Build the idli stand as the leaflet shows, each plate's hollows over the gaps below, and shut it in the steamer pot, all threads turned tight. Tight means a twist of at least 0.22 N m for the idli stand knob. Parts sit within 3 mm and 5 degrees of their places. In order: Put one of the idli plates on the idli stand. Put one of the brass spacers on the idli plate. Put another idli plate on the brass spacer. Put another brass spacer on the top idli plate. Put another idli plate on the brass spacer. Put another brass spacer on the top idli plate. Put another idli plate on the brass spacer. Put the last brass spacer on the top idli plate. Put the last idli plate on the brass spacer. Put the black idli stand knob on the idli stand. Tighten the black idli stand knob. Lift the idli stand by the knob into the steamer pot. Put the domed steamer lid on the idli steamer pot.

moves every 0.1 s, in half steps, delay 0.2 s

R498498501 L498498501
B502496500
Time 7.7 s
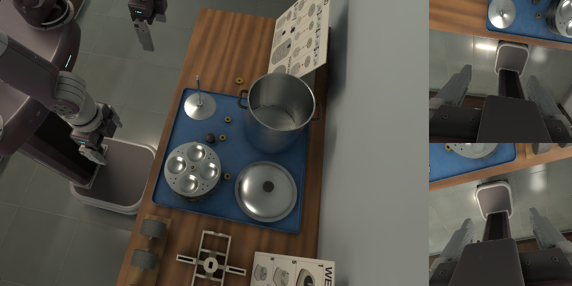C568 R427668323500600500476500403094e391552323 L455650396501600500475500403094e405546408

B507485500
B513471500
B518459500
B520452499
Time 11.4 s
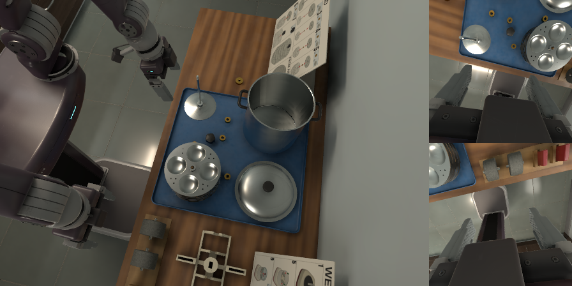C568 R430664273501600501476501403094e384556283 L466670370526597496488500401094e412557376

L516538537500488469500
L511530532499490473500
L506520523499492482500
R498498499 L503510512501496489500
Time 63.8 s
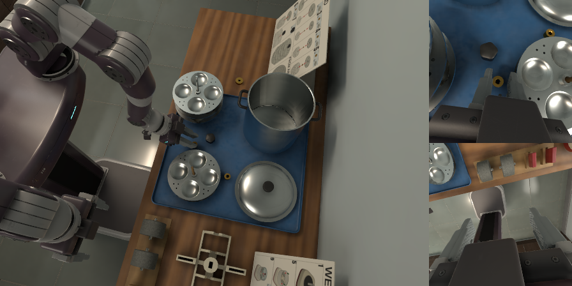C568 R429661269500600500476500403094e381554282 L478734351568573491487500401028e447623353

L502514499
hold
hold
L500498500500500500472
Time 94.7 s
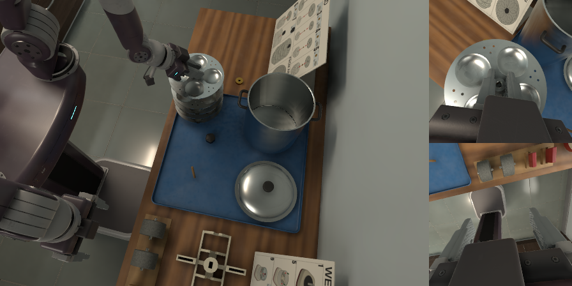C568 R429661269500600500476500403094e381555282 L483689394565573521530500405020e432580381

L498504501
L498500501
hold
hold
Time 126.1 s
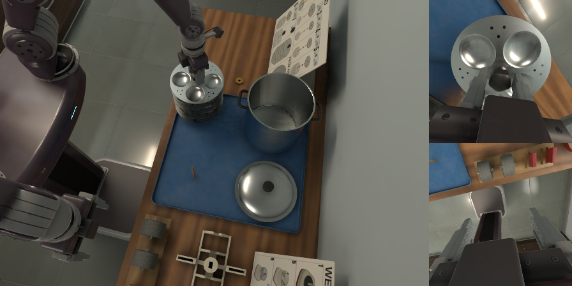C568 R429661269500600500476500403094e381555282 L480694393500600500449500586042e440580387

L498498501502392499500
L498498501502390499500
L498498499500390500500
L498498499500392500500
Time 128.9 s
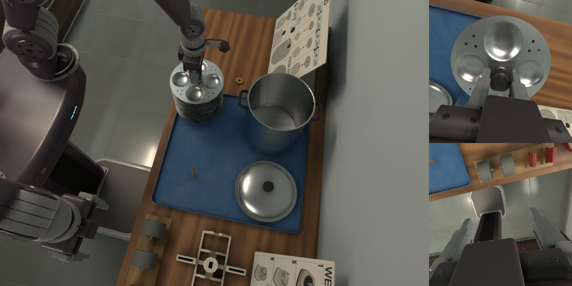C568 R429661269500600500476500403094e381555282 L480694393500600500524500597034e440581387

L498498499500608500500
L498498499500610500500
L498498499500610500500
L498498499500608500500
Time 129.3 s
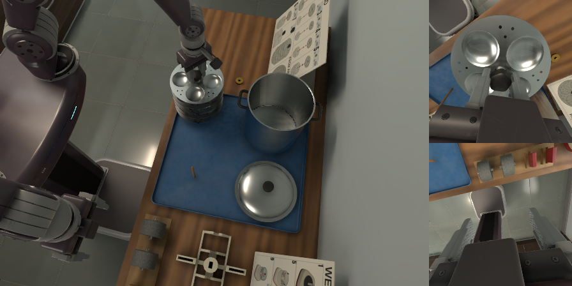C568 R429661269500600500476500403094e381555282 L480694393500600500586500550034e440581387

L498498499498608501500
L498498499498610501500
L498498499498608501500
L498498499498608501500
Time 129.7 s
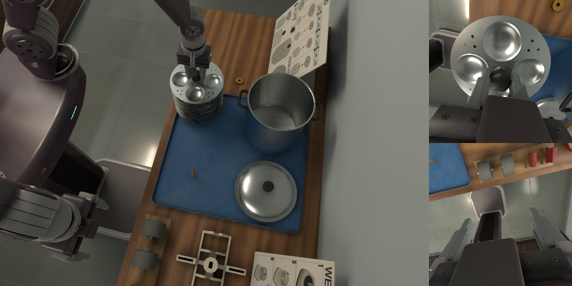C568 R429661269500600500476500403094e381555282 L480694393500600500595500469034e440581387

L498498499498610501500
L498498499498608501500
L498498499498610501500
L498498499498608501500
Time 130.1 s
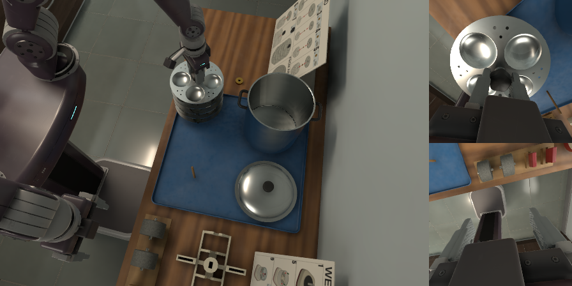C568 R429661269500600500476500403094e381555282 L480694393500600500542500409034e440581387

L498498499498608501500
L498498499498610501500
L498498499498608501500
L498498501498608501500
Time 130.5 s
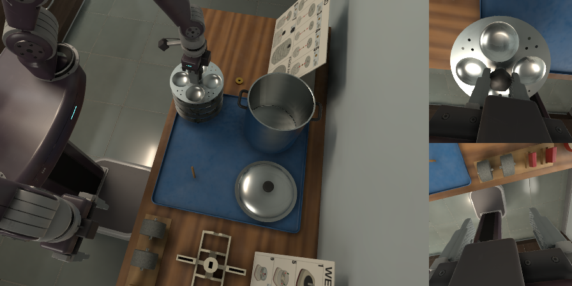C568 R429661269500600500476500403094e381555282 L480694393500600501460501408034e440581387

L498498501498608501500
L498498499498608501500
L496498499498610501500
L496498501499610502500
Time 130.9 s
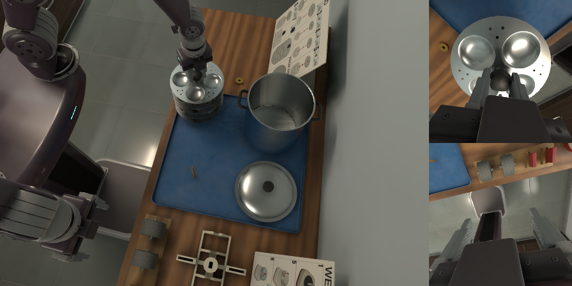C568 R429661269500600500476500403094e381555282 L481694393501600500406501467034e440581387

L498498501501608502500
L498500501500608500500
L498500499500608500500
L498498499500602500500
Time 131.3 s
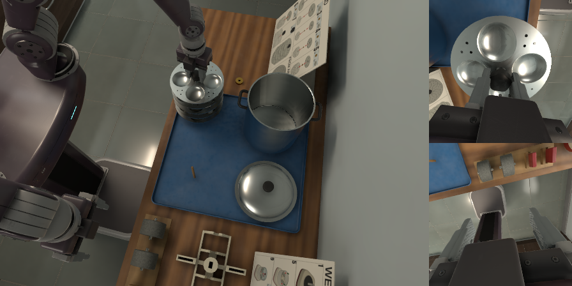C568 R429661269500600500476500403094e381555282 L480694393501600500413500549034e440581387

L498498501501562502500
L498498499500520500500
hold
hold
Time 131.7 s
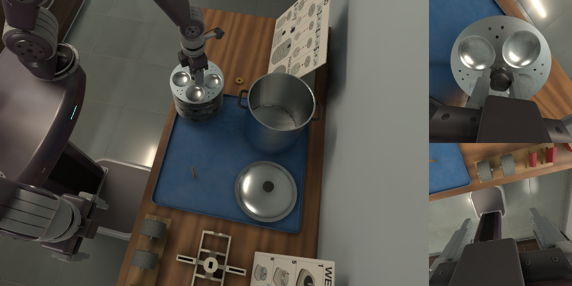C568 R429661269500600500476500403094e381555282 L480695393500600500462500593034e440581387

L498498499500454500510
L498498499500408500508
L498498499501392502500
L498498501501392502500
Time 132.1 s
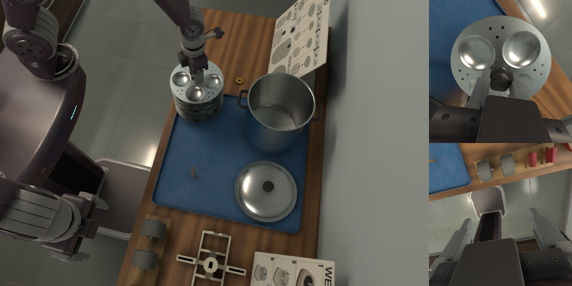C568 R429661269500600500476500403094e381555282 L480695393500600500451500587043e440581387

L498498501502390499500
L498498501502392499500
L498498501500392500500
L498498501500392500500
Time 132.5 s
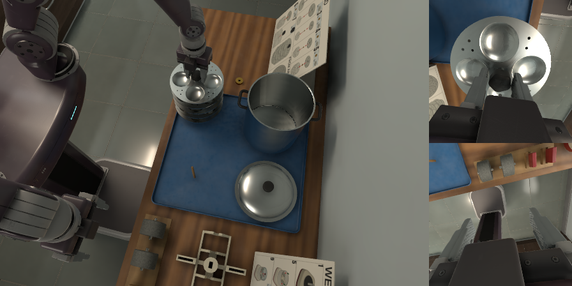C568 R429661269500600500476500403094e381555282 L480695393500600500402500522042e440581387

L498498499500392500500
L498498499500392500500
L498498499500390500500
L498498501501392502500
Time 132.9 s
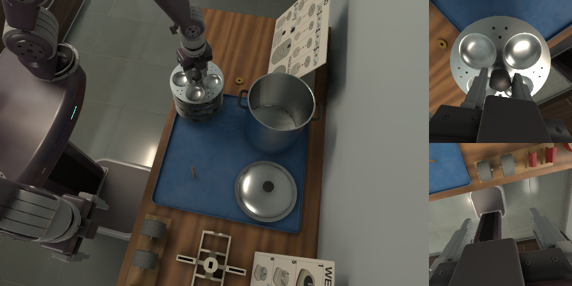C568 R429661269500600500476500403094e381555282 L480695393500600500417500443042e440581387

L498498501501392502500
L498500501502392499500
L498498499502392499500
L498498499500390500500
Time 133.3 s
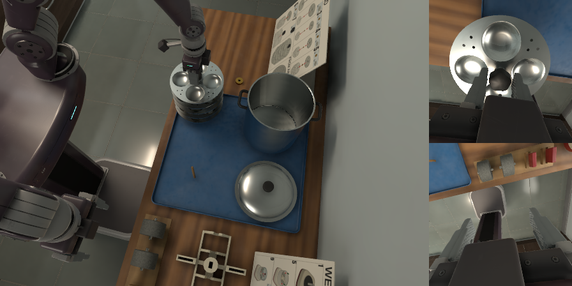C568 R429661269500600500476500403094e381555282 L480695393500600500487500401042e440581387

L498498501500390500500
L498498501500392500500
L498498499500392500500
L498498499502392499500
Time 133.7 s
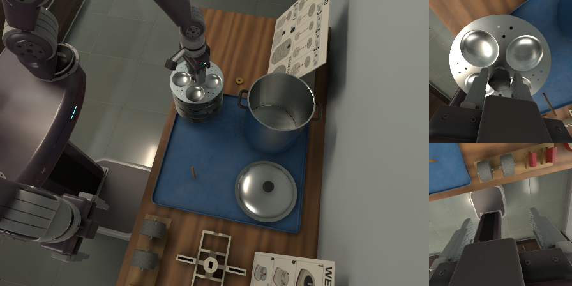C568 R429661269500600500476500403094e381555282 L480695393500600500572500431042e440581387

L498498501502392499500
L498498501499392498500
L498498501499392498500
L498498499500392500500
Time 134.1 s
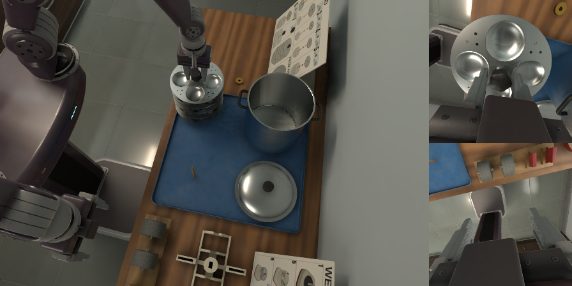C568 R429661269500600500476500403094e381555282 L480695393500600500600500496042e440581387

L498498499500392500500
L498498499502392499500
L498498501502392501500
L498498501500406500460
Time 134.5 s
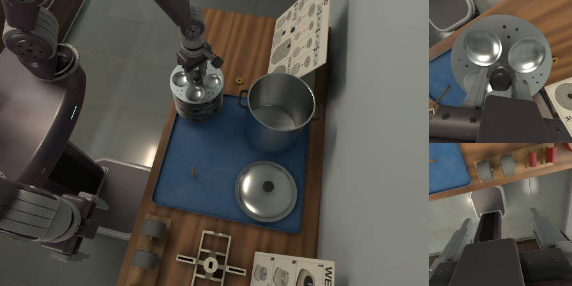C568 R429661269500600500476500403094e381555282 L480695393500600500570500571042e440581387

L498498501500484500460
L498498499500566500490
L498500499500602500490
L498500499500610500490
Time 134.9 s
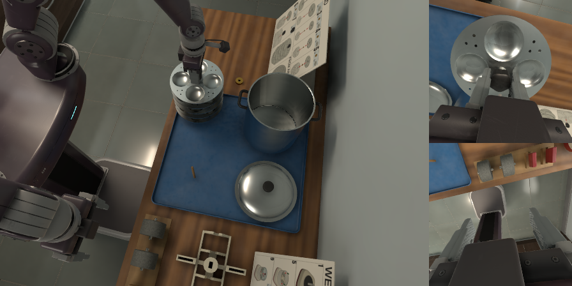C568 R429661269500600500476500403094e381555282 L480695393500600500524500597033e440581387

L498502499498610499500
L498504499498608501500
L498504499498610501500
L498506499498608501500
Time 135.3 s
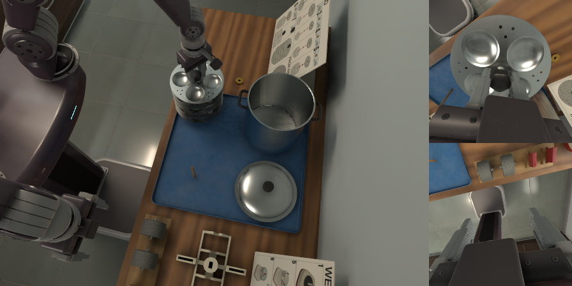C568 R429661269500600500476500403094e381555282 L480695393500600500587500550033e440581387

L498508499498608501500
L498508499498610501500
L498510499498608501500
L498512499498608501500
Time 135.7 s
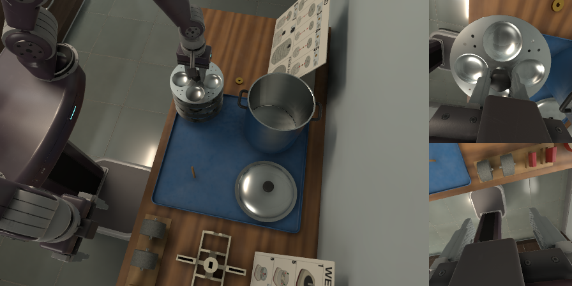C568 R428661269500600500476500403094e381555282 L480695393500600501595500469033e440581387

L498512499498608501500
L498514499498610501500
L498514499499608502500
L498514499499608502500
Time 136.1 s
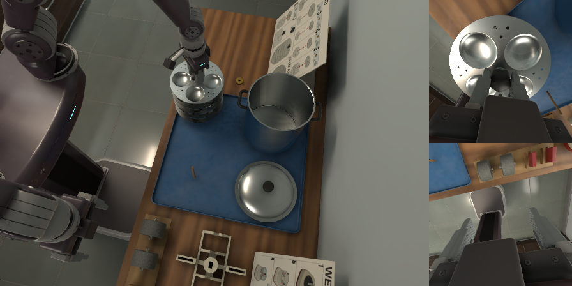C568 R428661269500600500476500403094e381555282 L480695393501600501541500409033e440581387

L498514499499610502500
L498514499499610502500
L498514499499610502500
L498514499498608501500
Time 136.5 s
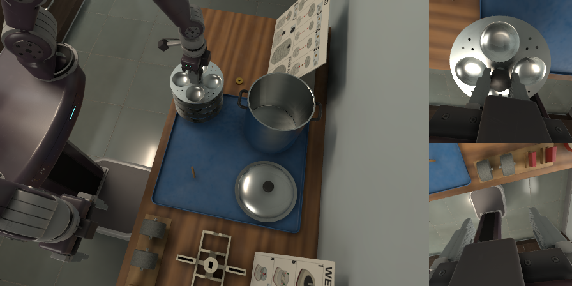C568 R428661269500600500476500403094e381555282 L480695393501600500461501408033e440581387

L498514499500608500500
L498514499501608502500
L498514499501610502500
L498514499500604500500
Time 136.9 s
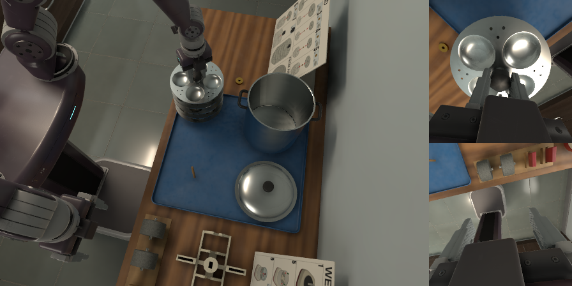C568 R428661269500600500476500403094e381555282 L480695393501600500406501467033e440581387

L498512499498580501500
L498512499499552502500
L500500500500490500500
hold
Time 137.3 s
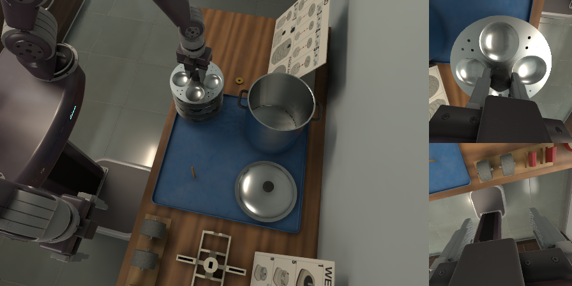C568 R428661269500600500476500403094e381555282 L480695393501600500408501538033e440581387

hold
hold
hold
L500500500500454500511
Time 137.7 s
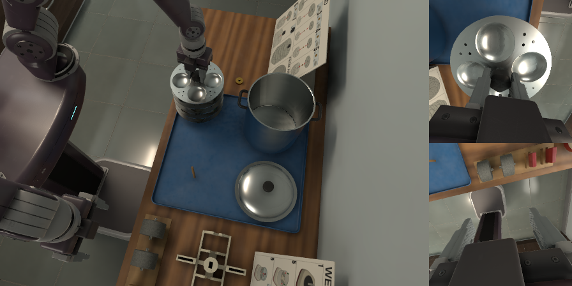C568 R429661269500600500476500403094e381555282 L481695393500600500406500535033e440581387

L500500500500406500500
L498500501500390500500
L496498501500390500500
L496498501500390500500
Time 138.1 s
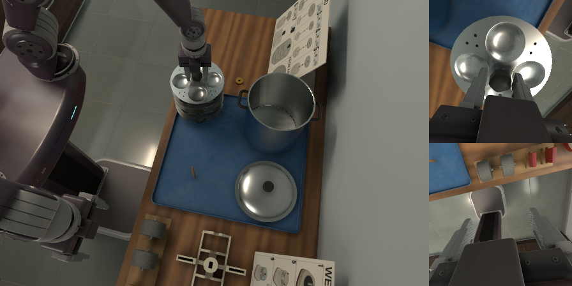C568 R429661269500600500476500403094e381555282 L481695393500600500400500490044e440581387

L498498499500392500500
L498498499500392500500
L498498501500392500500
L498500501500394500500
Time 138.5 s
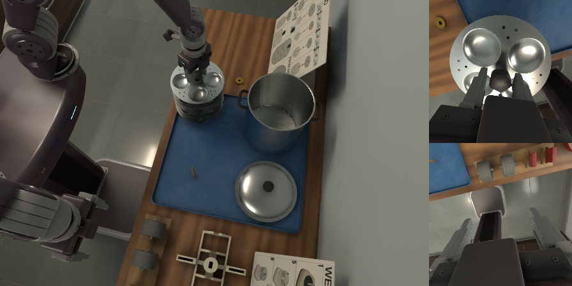C568 R428661269500600500476500403094e381555283 L481695393501600500441500419044e440581387

L500498500499404498500
L500496500501440489500
L502496499503480479500
L502496499505498470500
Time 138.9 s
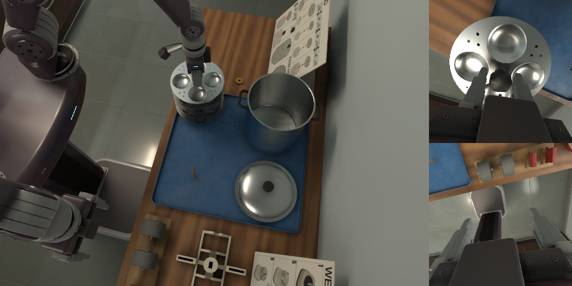C568 R429661269500600500476500403094e381555282 L481695393504600501514500401044e439580387

L502496501505502466500
L504496501505502466500
L504496501505500466500
L504496501505500464500
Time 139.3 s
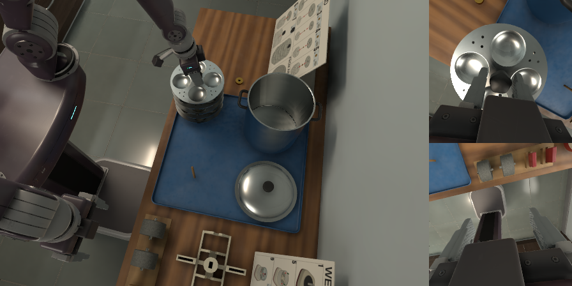C568 R428661269500600500476500403094e381555282 L482694393525597504515500401044e435578386

L502494501505500466500
L502494499505500466500
L502496499505500466500
L502498501506500467500
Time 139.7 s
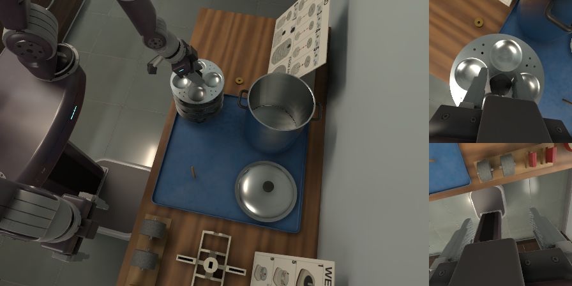C568 R429661269500600500476500403094e381555282 L483694394549587507515500401044e431578386

L502496501505500472500
L500496500502500483500
hold
hold
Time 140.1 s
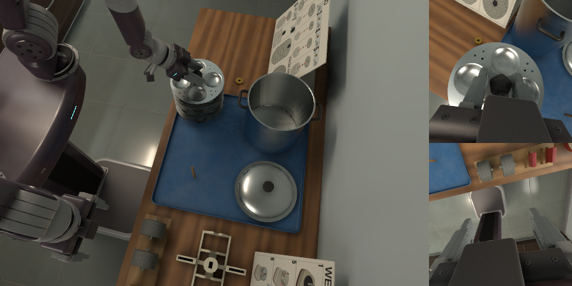C568 R429661269500600500476500403094e381555282 L484693394567574510515500401044e431583386

hold
L498498501500500500460
L498498501500500500460
L498500501500500500467
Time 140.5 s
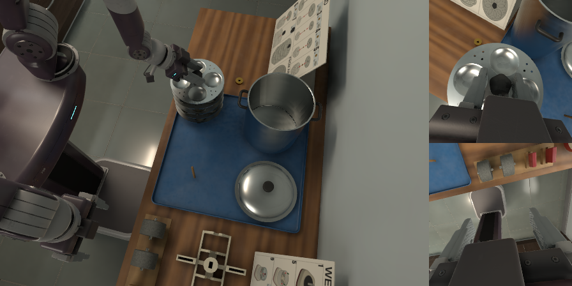C568 R429661269500600500476500403094e381555282 L484693394568573510515500401042e431583386

hold
hold
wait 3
L498480501
L498454501
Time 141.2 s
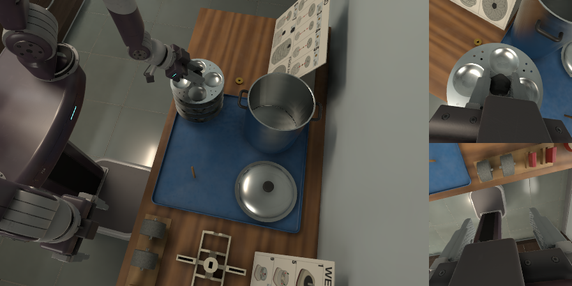C568 R428661269500600500476500403094e381555282 L484693393568573510515500401033e431584386

L502418501
L498392501
L499378498
Re502502499 L503382497e429430488
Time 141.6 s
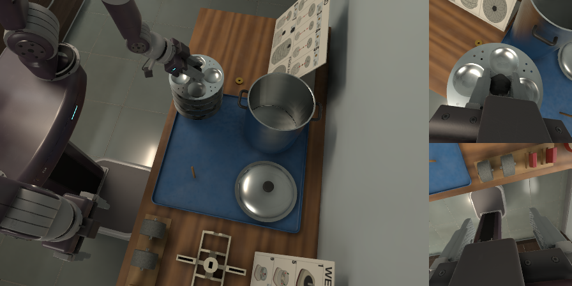C568 R429661269500600500476500403094e381555283 L484685394566574510515500401033e425576385

Re500504500 L513384495501502496500e444436490
Re498504501 L523388494501504496500e446450489
L538394488501506496500
L555400480503508495500
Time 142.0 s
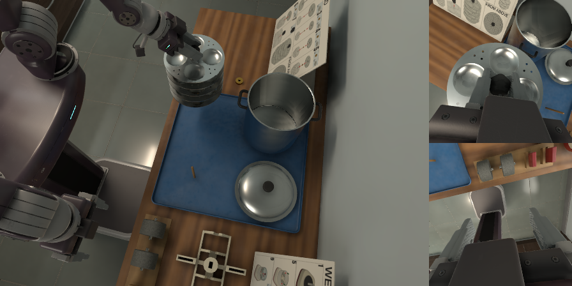C568 R428661269500600500476500403094e381555283 L484661393566574509514500401033e409560382

L572416473500508494500
L585434468500510494500
L594456463501510496500
L598474462500510494500
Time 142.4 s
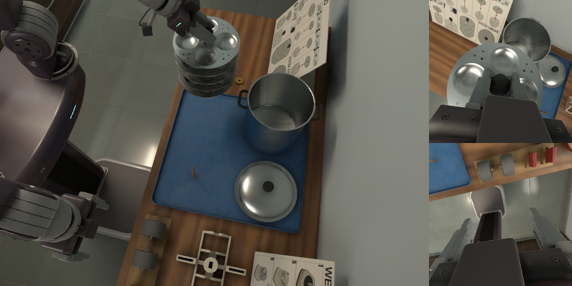C568 R428661269500600500476500403094e380555283 L496642389566575506509500400033e404555381

L600482462500510494500
L597486460501510496500
L595486461501508496500
L597488460501508496500
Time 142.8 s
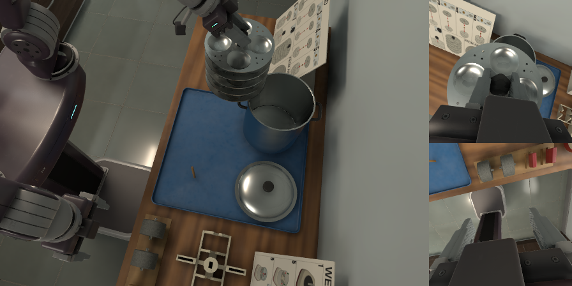C568 R429661269500600500476500403094e380555283 L517638381567574501502500400033e418559380

L596490463501508496500
L592492464498506494500
L570498474
L541504483500502494500
